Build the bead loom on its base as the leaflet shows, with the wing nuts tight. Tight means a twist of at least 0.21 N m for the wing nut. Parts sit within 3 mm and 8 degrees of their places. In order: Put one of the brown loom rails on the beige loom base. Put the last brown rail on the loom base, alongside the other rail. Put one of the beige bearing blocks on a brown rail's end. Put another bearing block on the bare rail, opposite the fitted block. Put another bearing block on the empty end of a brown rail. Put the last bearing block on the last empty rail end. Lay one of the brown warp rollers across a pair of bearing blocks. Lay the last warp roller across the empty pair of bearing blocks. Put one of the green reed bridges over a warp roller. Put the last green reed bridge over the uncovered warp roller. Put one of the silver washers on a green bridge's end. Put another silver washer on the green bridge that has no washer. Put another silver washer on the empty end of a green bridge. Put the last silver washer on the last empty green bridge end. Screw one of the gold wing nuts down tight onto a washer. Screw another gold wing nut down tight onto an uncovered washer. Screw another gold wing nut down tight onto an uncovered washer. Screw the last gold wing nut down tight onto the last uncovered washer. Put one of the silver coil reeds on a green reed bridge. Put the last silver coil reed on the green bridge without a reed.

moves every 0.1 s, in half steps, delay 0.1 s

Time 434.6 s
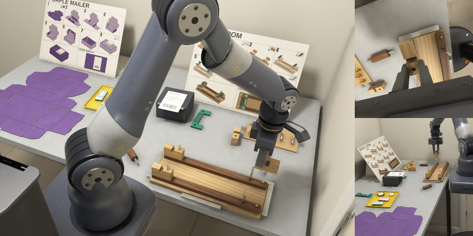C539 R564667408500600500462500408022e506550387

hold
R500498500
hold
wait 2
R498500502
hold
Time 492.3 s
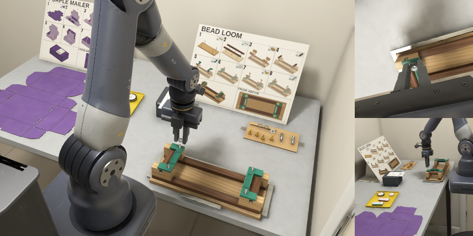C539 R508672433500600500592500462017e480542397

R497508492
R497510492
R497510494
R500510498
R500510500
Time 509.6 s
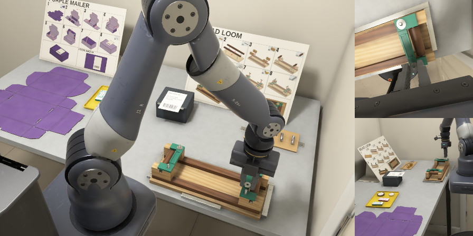C539 R553672390500600500592500461017e502547380

R495508492
R497508494
R498510498
R498512500
R500510500
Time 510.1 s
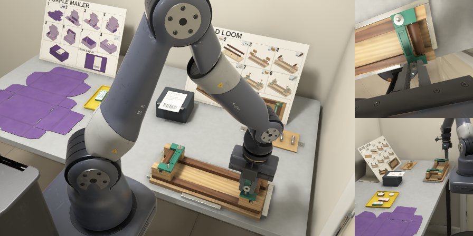C539 R552674389500600500592500461017e503548379

R500510500
R500510500
R500512500
R498510500
R500500500
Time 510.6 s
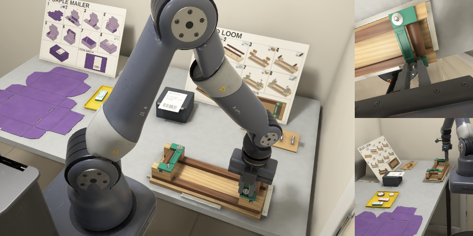C539 R553677389500600500592500461017e506549380

hold
hold
hold
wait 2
R500500500500500500510
R498500500500500500508
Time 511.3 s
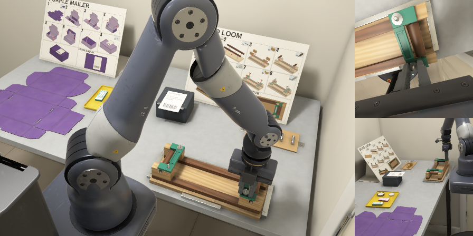C539 R553677389500600500592500461020e506549380

hold
hold
hold
R502486504
R505464510500500500503
R517460537
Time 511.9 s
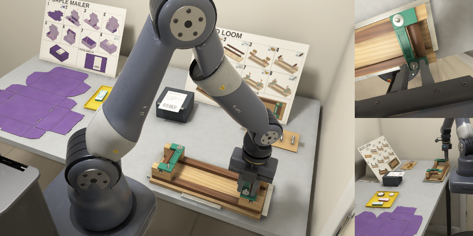C539 R553675390500600500592500461025e505549380

R535474571
R549490600
R556498613
R557500619
R557500619
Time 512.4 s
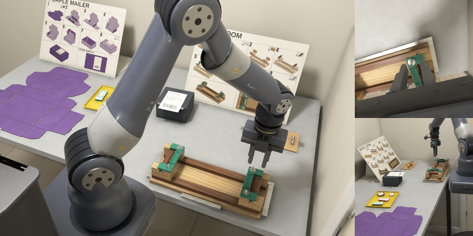C539 R565670413500600500592500461028e507552389

R559500619
R559500619
R559500619500498498500
R559502619
R557512615
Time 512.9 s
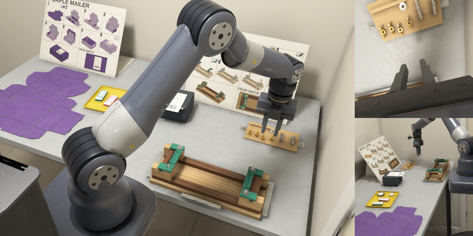C539 R581670446500600499592500462028e518566406

R552526604
R540542583
R527556556
R515556529
R507546511
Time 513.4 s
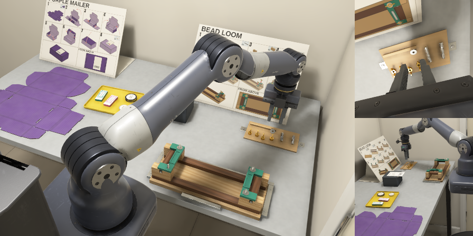C539 R592681469500600499592500462028e527592421

R502526502
R500510498
hold
hold
hold
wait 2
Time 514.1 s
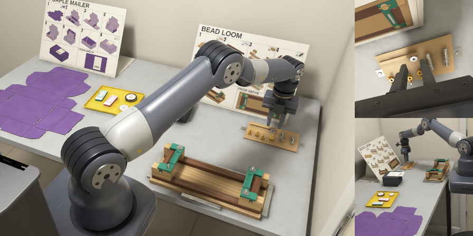C539 R592686470500600500592500462028e529597422

R498496496
hold
hold
hold
R498512498500500500497
R498526496
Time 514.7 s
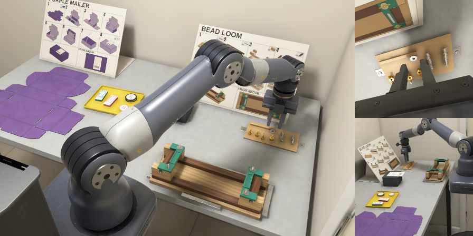C539 R592686470500600500592500462028e529597422

R498530496
R500524498
R500518498
R498512498
R498504498
